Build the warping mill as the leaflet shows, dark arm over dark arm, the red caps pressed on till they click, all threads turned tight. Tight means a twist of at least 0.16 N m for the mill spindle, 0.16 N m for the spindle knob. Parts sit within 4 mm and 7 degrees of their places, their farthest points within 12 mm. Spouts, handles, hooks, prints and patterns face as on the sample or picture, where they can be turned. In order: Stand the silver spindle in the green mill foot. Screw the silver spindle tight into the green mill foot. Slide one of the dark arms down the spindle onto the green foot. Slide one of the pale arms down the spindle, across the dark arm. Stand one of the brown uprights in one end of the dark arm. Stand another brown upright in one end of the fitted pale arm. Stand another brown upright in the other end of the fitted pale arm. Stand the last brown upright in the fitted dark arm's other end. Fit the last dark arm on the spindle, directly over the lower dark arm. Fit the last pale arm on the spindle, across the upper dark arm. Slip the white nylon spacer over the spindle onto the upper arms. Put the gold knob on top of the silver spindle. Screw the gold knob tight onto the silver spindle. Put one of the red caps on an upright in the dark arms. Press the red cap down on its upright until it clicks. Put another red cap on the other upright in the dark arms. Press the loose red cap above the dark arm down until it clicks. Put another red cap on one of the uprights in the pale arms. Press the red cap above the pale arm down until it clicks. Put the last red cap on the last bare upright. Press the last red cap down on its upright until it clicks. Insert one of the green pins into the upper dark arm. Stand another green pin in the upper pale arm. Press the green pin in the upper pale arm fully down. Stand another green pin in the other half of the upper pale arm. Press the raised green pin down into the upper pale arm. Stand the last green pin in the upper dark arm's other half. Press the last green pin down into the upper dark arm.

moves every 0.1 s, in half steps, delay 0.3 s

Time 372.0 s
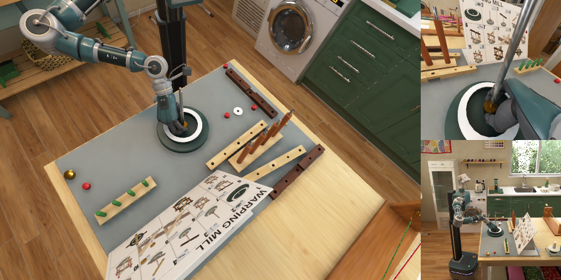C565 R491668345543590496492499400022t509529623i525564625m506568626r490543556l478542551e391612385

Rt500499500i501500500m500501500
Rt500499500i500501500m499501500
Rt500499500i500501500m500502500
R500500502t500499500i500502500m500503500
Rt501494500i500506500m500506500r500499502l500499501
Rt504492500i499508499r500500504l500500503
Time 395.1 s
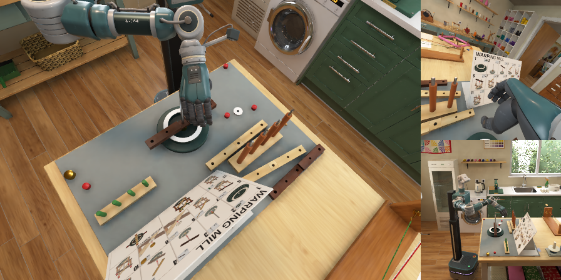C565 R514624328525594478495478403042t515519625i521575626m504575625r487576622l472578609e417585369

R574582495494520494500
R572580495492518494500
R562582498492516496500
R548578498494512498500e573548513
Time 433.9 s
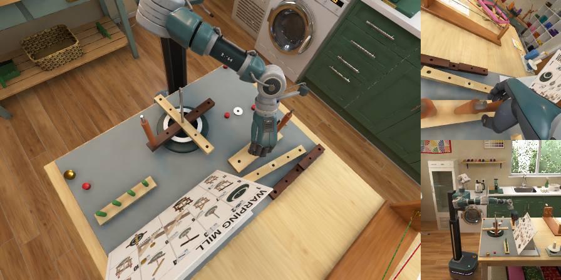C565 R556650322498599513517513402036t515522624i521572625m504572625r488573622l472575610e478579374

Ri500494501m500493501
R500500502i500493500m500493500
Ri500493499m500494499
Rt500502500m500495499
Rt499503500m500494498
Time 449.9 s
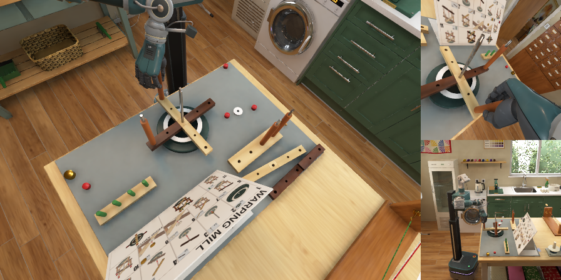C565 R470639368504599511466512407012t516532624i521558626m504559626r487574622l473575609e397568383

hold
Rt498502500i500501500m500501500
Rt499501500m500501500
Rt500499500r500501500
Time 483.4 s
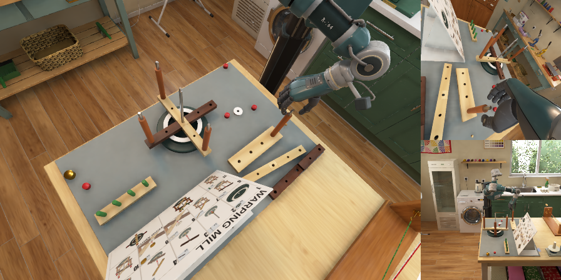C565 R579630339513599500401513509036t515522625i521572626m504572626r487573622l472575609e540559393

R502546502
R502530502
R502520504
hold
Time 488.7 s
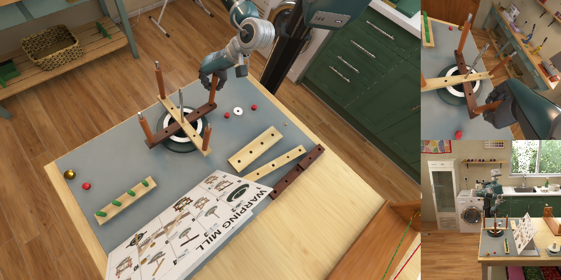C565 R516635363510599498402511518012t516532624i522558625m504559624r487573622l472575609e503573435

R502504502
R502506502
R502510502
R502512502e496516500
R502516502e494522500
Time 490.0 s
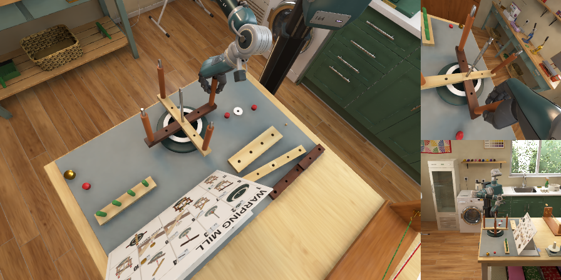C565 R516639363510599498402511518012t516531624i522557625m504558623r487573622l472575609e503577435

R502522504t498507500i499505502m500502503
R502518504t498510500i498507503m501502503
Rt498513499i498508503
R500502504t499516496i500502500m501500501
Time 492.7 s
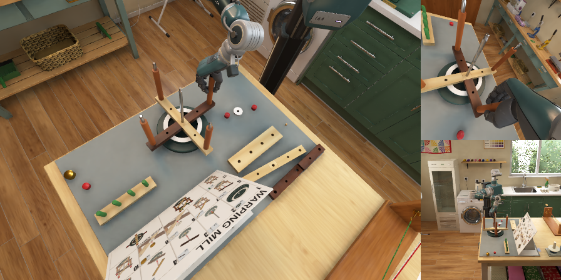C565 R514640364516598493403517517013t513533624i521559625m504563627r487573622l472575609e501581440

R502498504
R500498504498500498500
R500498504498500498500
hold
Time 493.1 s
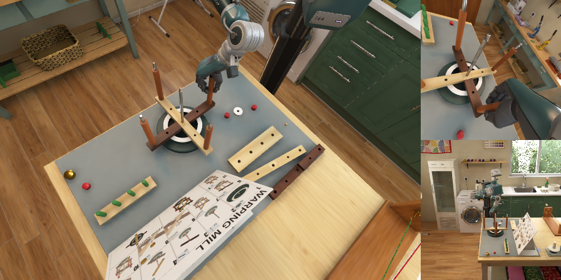C565 R514640364517598493403518517013t513533624i521559625m504563627r487573622l472575609e501581440

R502496502498500500500
hold
hold
R504498502t499501500i500500501m500496499
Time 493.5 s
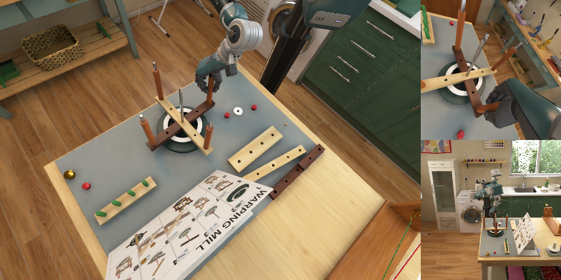C565 R514640365518598492403519517013t513533624i521559625m504563627r487573622l472575609e500582441

Ri500500501m500499500
Rt500499500i500501500m500501500r500501500l500501500
Ri500501499m500501500r500502500l500502500
Rt500498499i500502499m500502499r500503500l500503500
Rt500498500i500503500m500502500r500503500l500503500
Rt500494500i500506500m500506499r500505500l500506500
Rt501491500i500510500m500508499r500508500l501506500
Rt502492500m500506499r500506500l500506500
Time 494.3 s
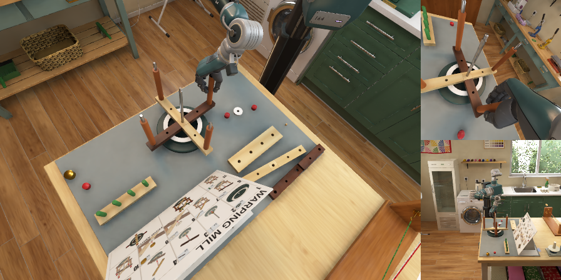C565 R514640364518598492403519517017t513531624i521560625m504565627r487575622l472577609e500582441

Ri500506501r500501500l500501500
Rm500500499r500497500l500498500
R502494504r500496500l500496500
R502490504502500502500r500496500l500496500
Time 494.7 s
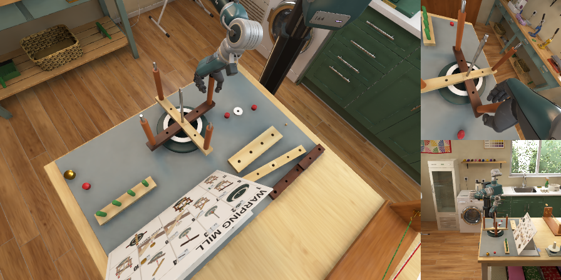C565 R514640364518598492403519517033t514523624i521570625m504573626r487582622l473584609e500582441

R504490504504500504500r500496500l500496500
R504494504504498506500r500495500l500496500
R504498504504498506500r500496500l500496500
R504502504
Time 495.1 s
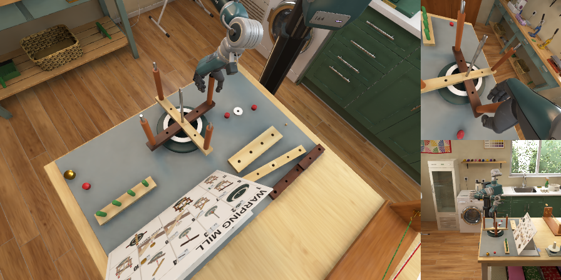C565 R514639365517598492403518517036t515521624i521572626m504573625r487578622l472580609e500581441

R502502502502500502500
hold
R502498502
hold
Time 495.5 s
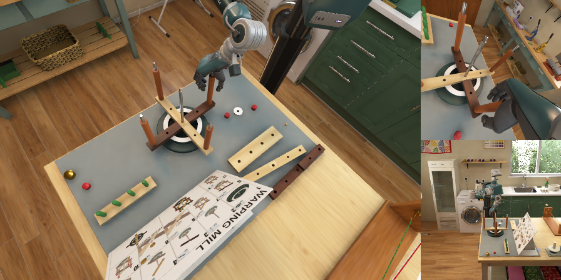C565 R514639365514599495402515517036t515521624i521572626m504573625r487573622l472576609e501581440

Rt501507500i500493499m500492500
Rt502513500i500494500m500493501
Ri500494500m500493501
Ri500494500m500493500
Ri500493500
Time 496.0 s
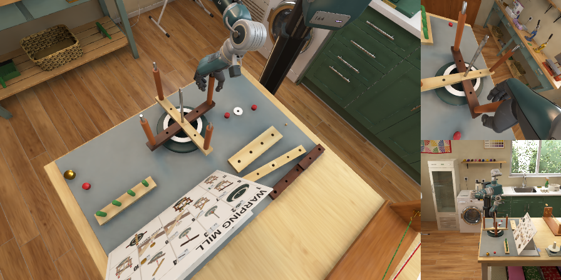C565 R514639365514599496402514517029t515525624i521569625m504569625r487573622l472575609e501580439

Rt500503500
Rt499505500m501494499
Rt499507499m501492498
Rt499508498i500497499m501490497
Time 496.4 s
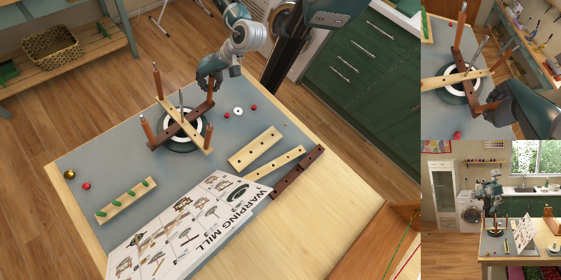C565 R514639365514599496402514517014t517533625i521561626m504562626r487573622l472575609e501580439

Rt498506498m501489496
Rt497504498i500497499m500489495
Rt496503498i500497499m500490495
hold
Rt497506498i500502500m500502499
Rt497511498m500504500
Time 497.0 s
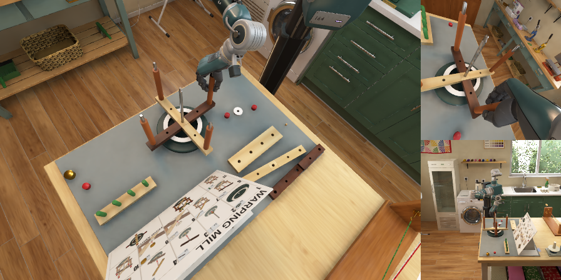C565 R514639365514599496402514517013t516531625i521558625m504559626r487573622l472575609e501580439

R502496500502500500500t498514497i500502501m500504500
R502498498504500500500t498514497
R502498498m501495499
Ri499497500m501491498
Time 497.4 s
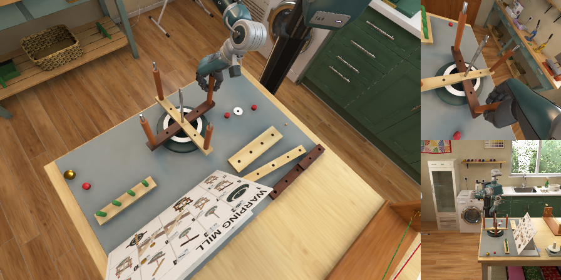C565 R514639365514599496402514517013t514534624i521560625m504563626r487573622l472575609e501580439

hold
Rt497498499i500498499
Rt497497498i501500499
Rt497497497i501502499
Rt498501498i500501500
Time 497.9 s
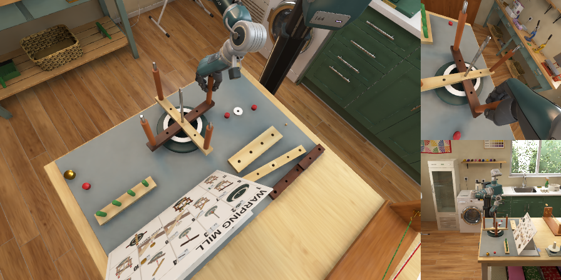C565 R514639365514599498402514517011t514536625i521560626m504564627r487573622l472575609e501580438

R502498504498500500500t499506498
R502498504498500498500t500509498
R502496504498500498500
hold
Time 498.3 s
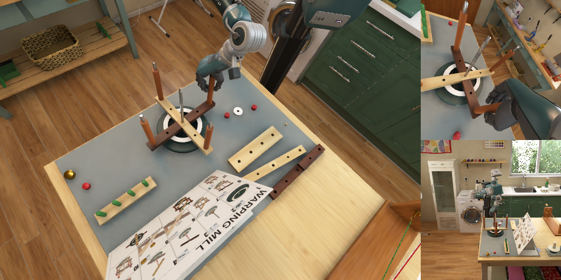C565 R514639365514599498402514517016t512529623i521561625m504560626r487573622l472575609e501580438

R502498502498500500500
hold
hold
Re502492500
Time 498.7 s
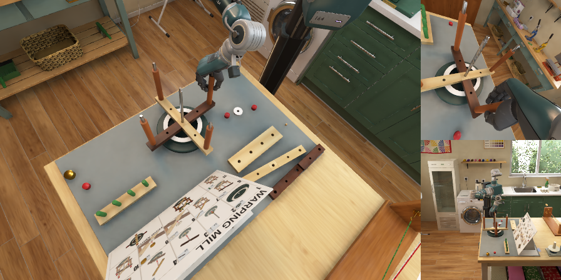C565 R514639365515599497403515517014t512531623i521560625m504561626r487573622l472575609e501580439

R504498500502500502500
hold
R504498500502500502500
hold
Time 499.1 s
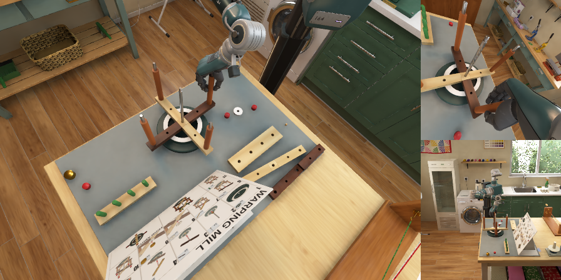C565 R514639365515599496403515517014t512531623i521560625m504561626r487573622l472575609e501580439

R502498502
hold
hold
Rt500503499m500497499
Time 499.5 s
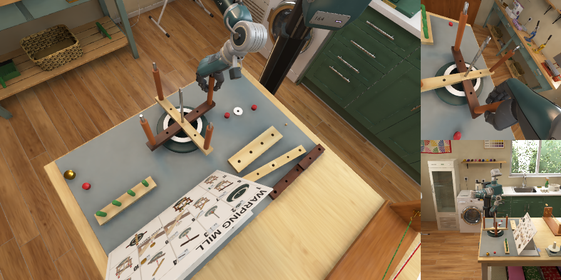C565 R514639365513599497402514517016t512531623i521560625m504562626r487573622l472575609e502578438

Rt499500500m500499500
Rt500499500i500501500m500501500r500501500l500501500
Rt500498500i500502500m500502500r500502500l500502500
Rt500498500i500503500m500503500r500503500l500503500
Rt500497500i500504500m500503500r500504500l500504500
Rt501492500i500510500m500510499r500507500l500508500
Rt502493501i500509500m500508499r500505500l500505500
Rr500501500l500501500
Rm500501500r500497500l500497500
Rt501500500r500496500l500496500
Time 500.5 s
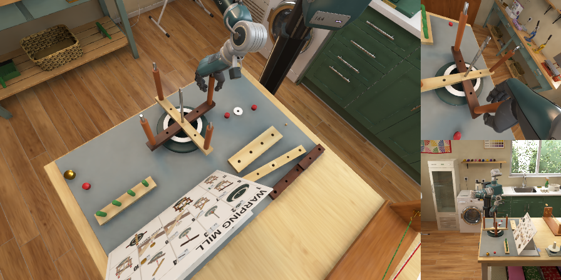C565 R514639365513599497402514517029t513525623i521568625m504570626r487580622l472583610e502579438

R502496504498500500500t501500500r500496500l500496500
R502492506496500498500r500496500l500496500
R502496506496500498500r500496500l500496500
R504502506496500498500
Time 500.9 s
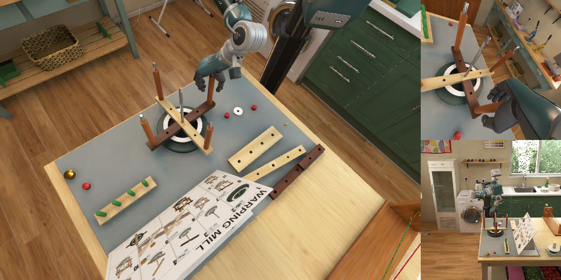C565 R514639365513599497402514517036t514522624i521572625m504572626r487578622l472580610e502579438

R504504504
hold
hold
hold
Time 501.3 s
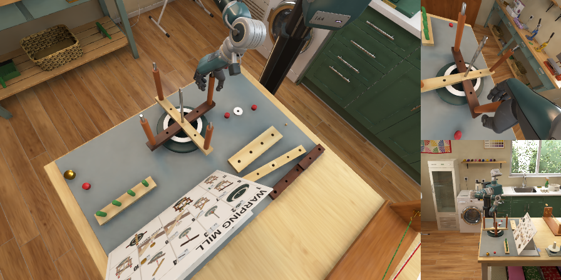C565 R514639365515599494403516517036t515522624i521572625m504572626r487573622l472576610e501580440

Rt501512500i500494501m500493501
hold
Rt501510500i500493500m500492500
Ri500491499m500492499
Rt500503500i500493499
Rt500504500m500494499
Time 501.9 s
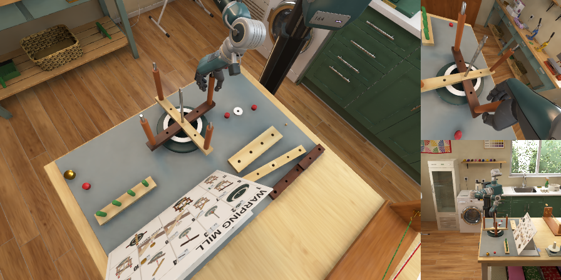C565 R514639365515599494403516517023t516530624i521568626m504567627r487573622l472575610e501580440

Rt500507499m500493498
Rt500509498i500497500m500491497
Rt500510496m500490495
Rt499508497i499496499m501489495
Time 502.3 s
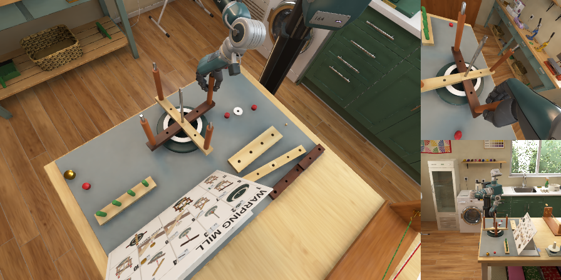C565 R514639365515599494403516517013t516533625i521560626m504561626r487573622l472575610e501580440

Rt499507497
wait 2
R502498500502500500500
R504498498504498502500
R504496498504498502500
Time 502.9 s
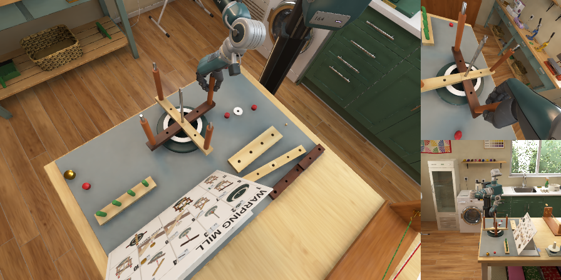C565 R514639365515599494403516517012t516531625i521558625m504559626r487573622l472575610e501580440

R504496498504500502500
hold
hold
hold
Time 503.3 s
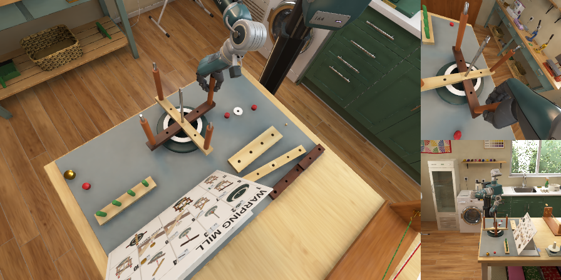C565 R515639365514599497402515516012t516531624i520558625m504559625r487573622l472575610e501579439

Rt499502500i500501500m500501500
Rt500501500i500499500m500499500
Rt500499500i500501500m500501500r500501500l500501500
Rt500499500i500501500m500501500r500502500l500502500
Rt500498500i500503500m500502500r500503500l500503500
Rt500497500i500503500m500503500r500504500l500504500
Rt500492500i500510500m500509500r500508500l500508500
Rt499492499i500511500m500510499r500508500l501506500
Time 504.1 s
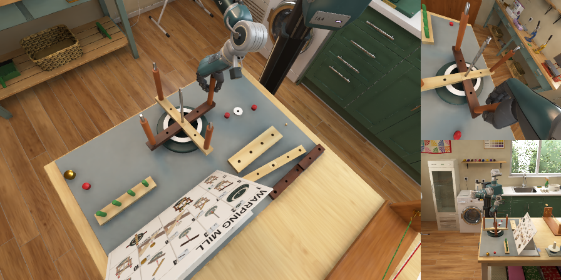C565 R515639364514599498402514517016t516529625i521559625m504561626r487574622l472577610e502579438

Rt499495499r500504500l500505500
Rr500499500l500500499
Rm500501500r500496500l500498500
R502496502r500496500l500496500
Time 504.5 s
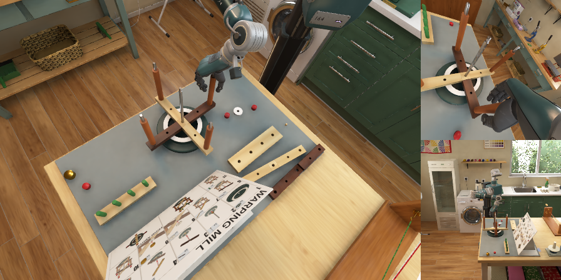C565 R515639364514599498402514517033t515522624i521570625m504570625r487583622l472585610e502578438

R504494504498500502500r500496500l500496500
R506498504496500502500r500496500l500496500
R506504504496500502500r500495500l500496500
R504504504r500496500l500496500
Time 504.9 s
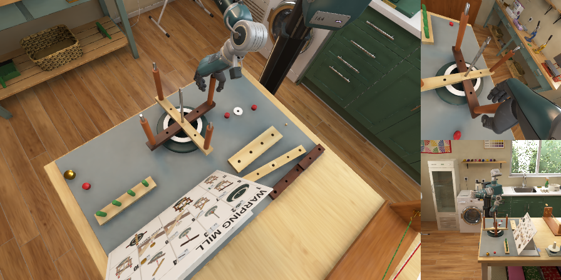C565 R515638364514599498402514517036t515521624i521572625m504572625r487579622l472582609e502578438

Rl500496500
hold
hold
Rt501513501i501494501m500493502
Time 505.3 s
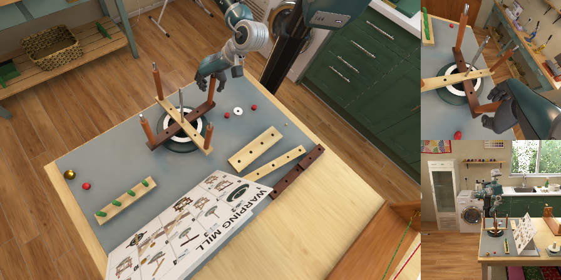C565 R515639365512599496402513516036t515521624i521572625m504572625r487574622l472576609e501579439

hold
Ri501493500m500492500
Ri500492499m500492498
Rt500502499
Rt500503499m500494499
Rt500504498m500492498
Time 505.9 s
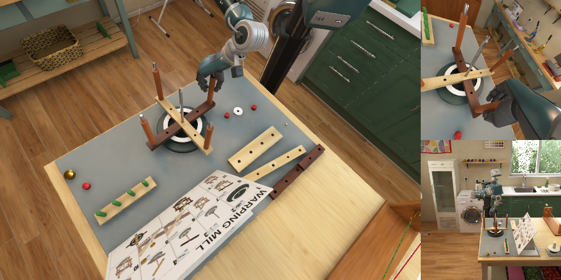C565 R515639365512599496402513516018t516532625i522566626m504565627r487573622l472575609e501579439

Rm500490497
Rt499505498m501489496
Rt499508497m501490495
Rt499511496
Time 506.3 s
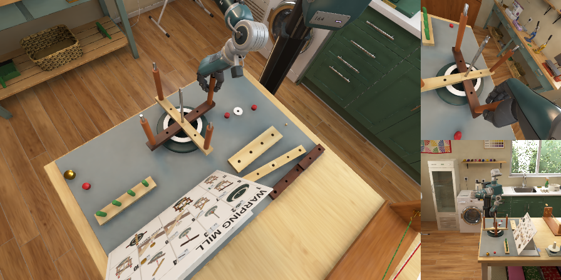C565 R515639365512599496402513516013t516532625i521560625m504561626r487573622l472575609e501579439

hold
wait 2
R500498500502500498500
R498498498
R500498498502500498500
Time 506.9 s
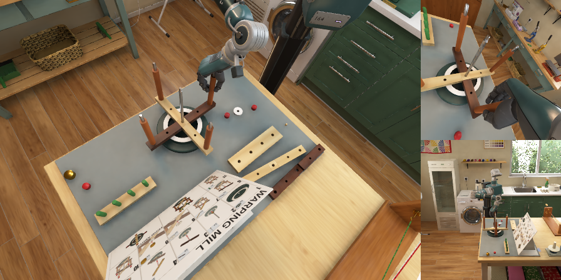C565 R515639365512599496402513516013t516532624i521560625m504559625r487573622l472575609e501579439

R502496500502500498500
hold
R502498502
R502498502
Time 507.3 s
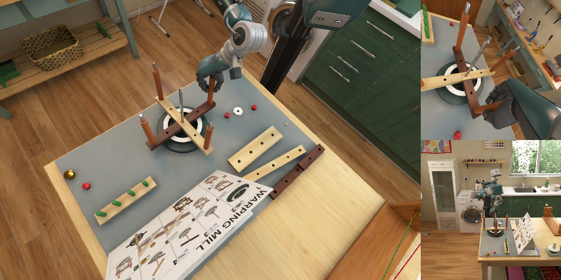C565 R515639364514599498402514516013t516532624i521560625m504559625r487573622l472575609e501579438

Rt499508498m500501500
Rt500503499m501500500
Rt500499500i500501500m500499500r500501500l500501500
Rt500497500i500501500m500499499r500502500l500502500
Rt500497500i500502500m500500499r500503500l500503500
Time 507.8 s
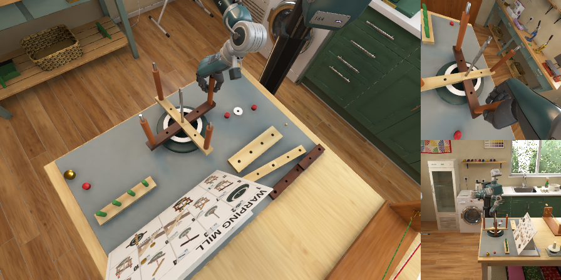C565 R515639364514599498402514516013t517533624i521560625m504561626r487573622l472575609e502579438

Rt500497500i500503500m500502499r500503500l500503500
Rt499494500i500508500m500507500r500505500l500506500
Rt499492500i500510500m500511500r500507500l500507500
Rm500509500r500504500l500504500
Rr500500499l501500500
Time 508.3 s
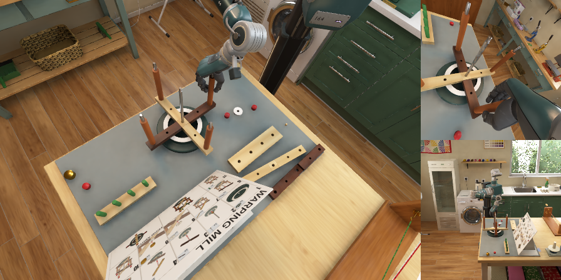C565 R515639364514599498402514516019t517529624i521563625m504563625r487577622l472578609e502579438

Rm500501500r500497500l501497500
R502496502t499497501i500502500m500502500r500498500l500499500
R502480502r500498500l500499500
R502460502r500497500l500498500
R504440502r500496500l500496500
